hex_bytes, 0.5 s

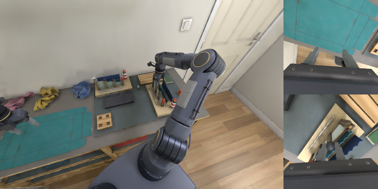R 125 601 595, 0 100 0, 52 0 86, 23. L -579 530 208, 0 100 0, 86 0 50, 67. Base. Head -36 51. Camera 747, 0 78 63, 100 0 0

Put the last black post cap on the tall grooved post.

8057FF7FC800800800AC7800800800800800800637800800800800800
